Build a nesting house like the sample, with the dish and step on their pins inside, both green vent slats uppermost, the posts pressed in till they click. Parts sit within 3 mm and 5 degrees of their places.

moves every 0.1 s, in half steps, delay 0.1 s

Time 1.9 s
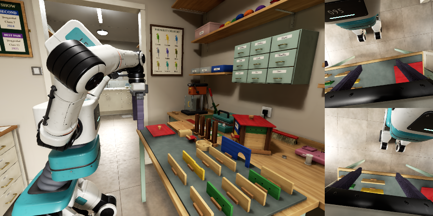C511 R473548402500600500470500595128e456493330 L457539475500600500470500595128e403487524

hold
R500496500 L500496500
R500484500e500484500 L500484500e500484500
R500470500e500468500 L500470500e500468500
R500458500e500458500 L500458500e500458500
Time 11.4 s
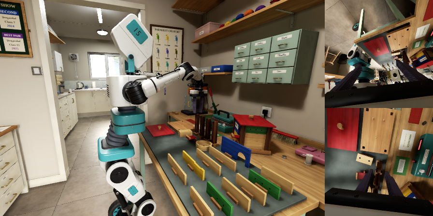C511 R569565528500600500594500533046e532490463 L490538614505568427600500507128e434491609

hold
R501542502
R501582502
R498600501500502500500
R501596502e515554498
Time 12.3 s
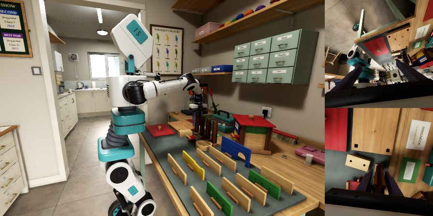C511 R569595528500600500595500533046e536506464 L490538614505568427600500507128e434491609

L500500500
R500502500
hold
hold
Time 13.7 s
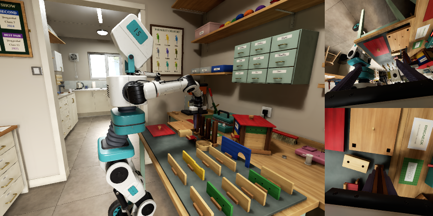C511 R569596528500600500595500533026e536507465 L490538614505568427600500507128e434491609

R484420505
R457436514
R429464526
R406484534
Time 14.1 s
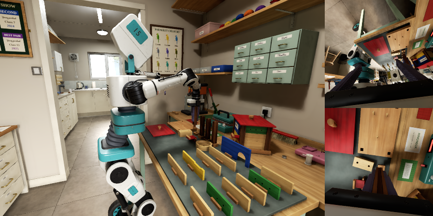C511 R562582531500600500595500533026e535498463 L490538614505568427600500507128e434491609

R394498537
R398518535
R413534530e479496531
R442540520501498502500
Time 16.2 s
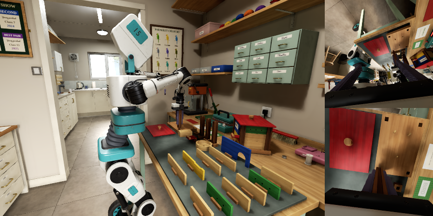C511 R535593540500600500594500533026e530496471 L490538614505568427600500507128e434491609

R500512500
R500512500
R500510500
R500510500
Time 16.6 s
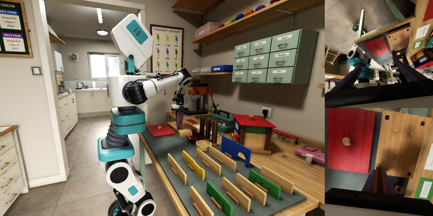C511 R535595540500600500594500533026e530497471 L490538614505568427600500507128e434491609

R500512500
R500512500
R500514500
R500520500
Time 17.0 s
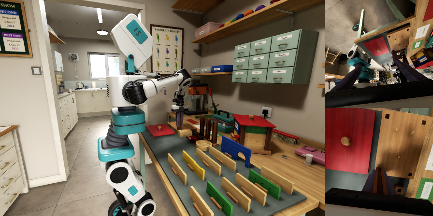C511 R535597540500600500594500533026e530498472 L490537614505568427600500507128e434491609

R500524500
R501502502
R501500502
hold
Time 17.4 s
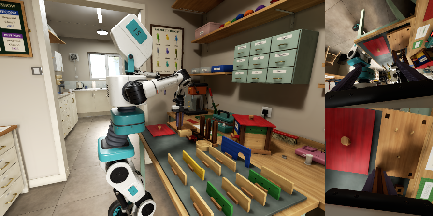C511 R535597540500600500594500533026e530498472 L490538614505568427600500507128e434491609

hold
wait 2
R500500500500500500520
hold
hold
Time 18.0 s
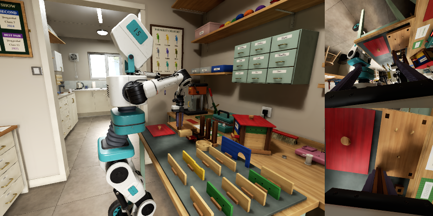C511 R535597540500600500594500533026e530498472 L490538614505568427600500507128e434491609

hold
hold
hold
hold
R500468500
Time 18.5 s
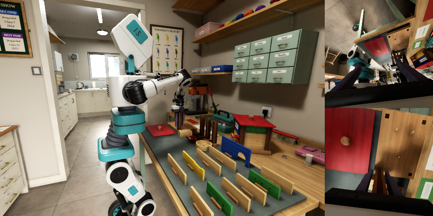C511 R535597540500600500594500533046e530498472 L490538614505568427600500507128e434491609

R500422500
R500392500
R499388498
R500390500
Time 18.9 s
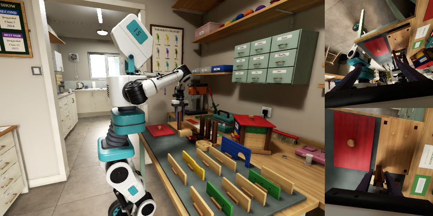C511 R535583540500600500594500533046e529491469 L490538614505568427600500507128e434491609

R500392500
R500418500e483462494
R498456501
R500486500
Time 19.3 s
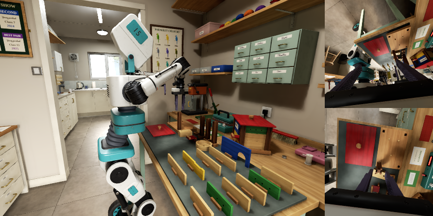C511 R535561540500600500594500533046e526481466 L490538614505568427600500507128e434491609

R500498500
hold
hold
B498500500
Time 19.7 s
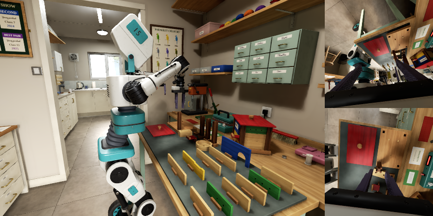C511 R535559540500600500594500533046e525480466 L490538614505568427600500507128e434491609

B490500500
B476500500
B461500500
B449500500
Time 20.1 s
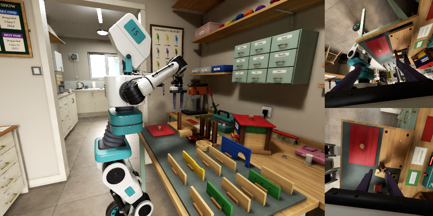C511 R529559538499600500594501533046e521480465 L484538612504568427600501507128e430491607

B443500500
B442500500
B446500500
B455500500
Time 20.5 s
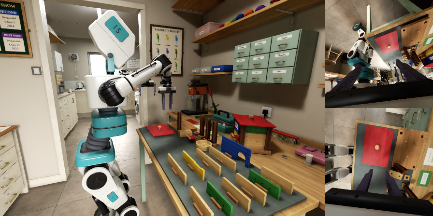C511 R506559527500600500594500533046e500480455 L461538601505568427600500507128e408491598

B467500500
B482500500
B495500503
B501500514
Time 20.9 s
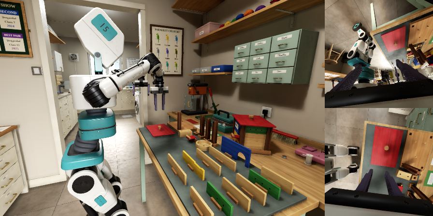C511 R494558522500600500594500533046e485480449 L449537596505569427600500507128e394491592

B501500529
L497500502 B500500544
L494498501 B500500556
R498500501 B499500564
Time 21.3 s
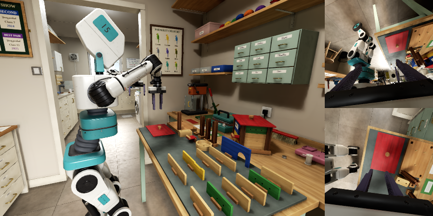C511 R488559532500600500590500543046e486480456 L436538602512568428599500517128e384491591

R499500503 B499500568
L497500499 B500500569
B500500566
B500500558
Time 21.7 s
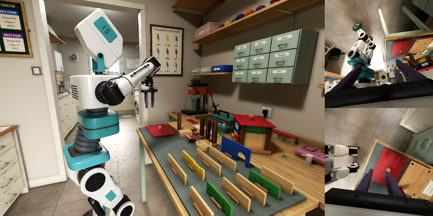C511 R471559551500600500580500560046e485480475 L405537607527568432593500537128e357491587

B500500547
R502500499 L502500499 B500500534
B500500518
L504500500 B504500505
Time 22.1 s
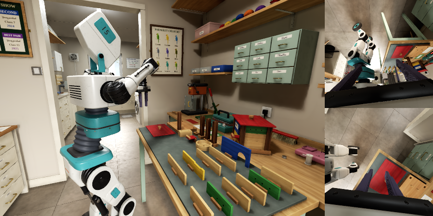C511 R458559560500600500571500570046e481480489 L386538608536568436587500549128e338491580

R503500498 B516500499
B530500499
B537500500
B531500501
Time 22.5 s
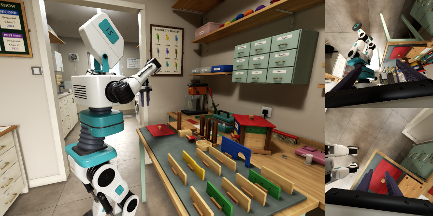C511 R464559566500600500571500570046e486480494 L392537614536568436587500549128e342491584

B517500501
hold
hold
L500500500 B500500500
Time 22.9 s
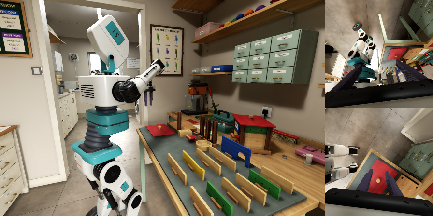C511 R468559571500600500571500570046e492480501 L396538619535568436587500549128e348491591

B503500500
B504500500
B505500500
B506500500
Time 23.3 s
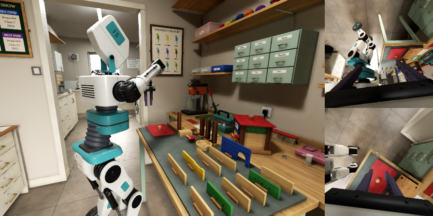C511 R469559572500600500571500570046e492480501 L397538620535568436587500549128e348491592

B507500500
B507500500
B508500500
B509500500
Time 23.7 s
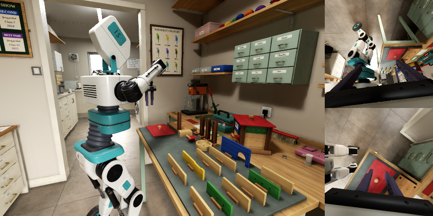C511 R471559574500600500571500570046e494480503 L399538622535568436587500549128e350491594

B509500500
B509500500
B510500500
B510500500
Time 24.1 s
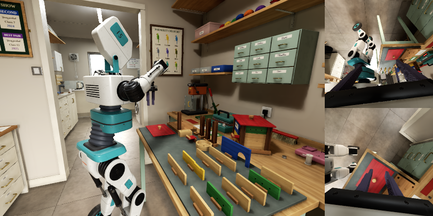C511 R474559577500600500571500570046e496480506 L401538625535568436587500549128e353491597

B510500500
B511500500
B511500500
B511500500
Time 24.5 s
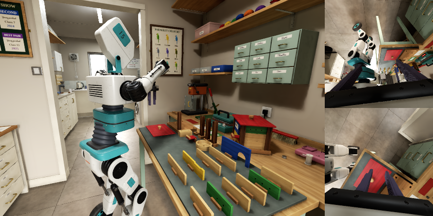C511 R477559581500600500571500570046e499480510 L404538629535568436587500549128e356491600

B511500500
B510500501
B510500501
B510500500
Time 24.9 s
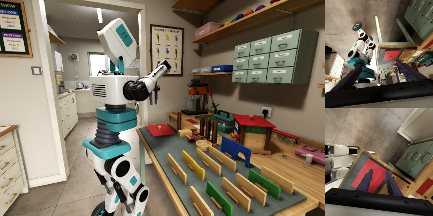C511 R480559585500600500571500570046e502480514 L407538632536568436587500549128e359491604

B510500500
B509500500
B508500500
B508500500
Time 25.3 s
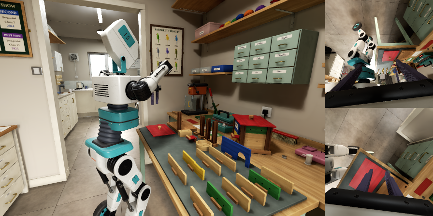C511 R482559588500600500571500570046e505480517 L410538635536568436587500549128e361491607

B507500500
B507500500
B506500500
B505500500
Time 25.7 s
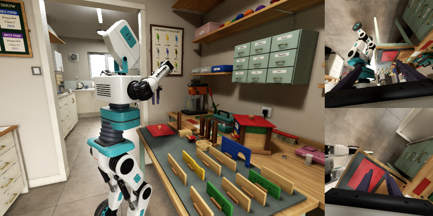C511 R484559590500600500571500570046e507480519 L412538638536568436587500549128e364491609

B504500500
hold
B502500500
hold
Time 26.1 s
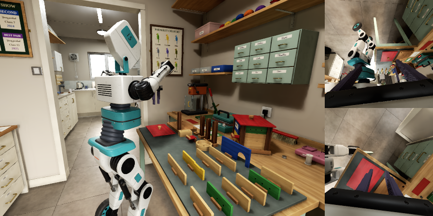C511 R485559591500600500571500570046e508480521 L413538639535568436587500549128e365491611

hold
hold
hold
hold
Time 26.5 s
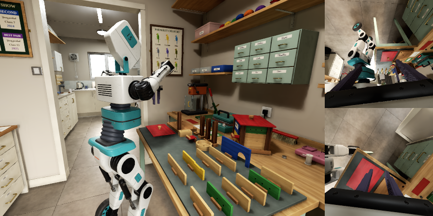C511 R485559591500600500571500570046e509480521 L413538639536568436587500549128e365491611

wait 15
B500500504
B500500509
B500500512
B500500512
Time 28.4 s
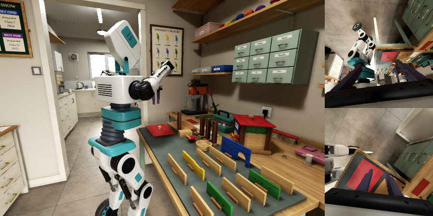C511 R484559592500600500570500571046e508480522 L411538639536568437587500550128e363491610

B500500510
B500500506
hold
hold
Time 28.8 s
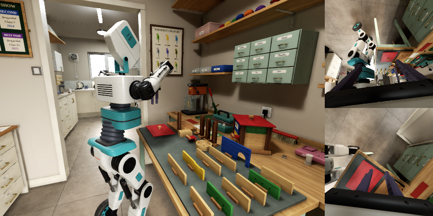C511 R481559594500600500568500573046e507480524 L407538639538568438585500552128e360491609

hold
hold
hold
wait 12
R517500485500502500500 L521500488501494502500
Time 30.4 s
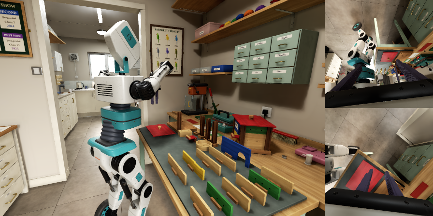C511 R481559594500600500568500573046e507480524 L407538639538568438585500552128e360491609

R536500467500506500500 L546500475501488502500e462498487
R564498444500510500500 L579498456503480501500e444510484
R585500427500512500500 L604500443504472502500e441522483
R596500415500514500500 L617498435504468502500e451530487
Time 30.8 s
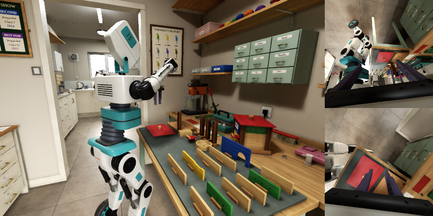C511 R491559585500600500572500570046e515477518 L420538632544570443579501562128e353491606

R599500412498514501500 L620498436502466499500e471534498
R597500413498514501500 L620498436501466497500e485528502
R597500413498514501500 L620498436498466497500
R599500412499514498500 L620498436498468497500
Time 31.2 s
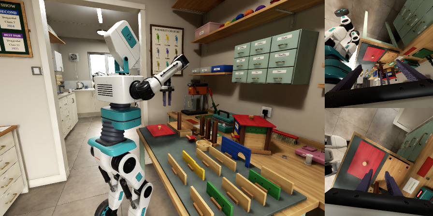C511 R513559566499600501579500561046e531474498 L446538618556571457561500579128e346497605

R597500413497514499500 L614500437497470495500e526478505
R598500414497516499500e544532405 L590500452497476495500
R598500414497516499500e547552403 L558500468498484497500
R598500414499514498500 L529500485498492497500
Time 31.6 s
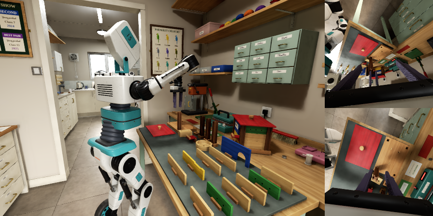C511 R534559547500600501585500552046e541477476 L467537606565569468545500589128e351493606

R598500414499514498500e523546410 L510500497499496498500
R598500414497514499500e516550416
R600502413497514499500e507544426
R600510413497514499500e502538432
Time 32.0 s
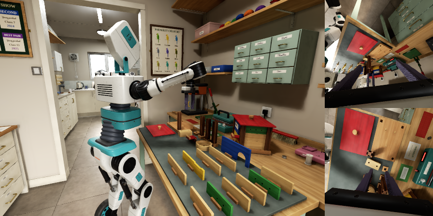C511 R556559529499600501590500543046e548489456 L469537605566568469542500591128e352492606

R591520418499514498500e501542443
R572530437499512498500e502540460
R548532460
R524520481497502499500
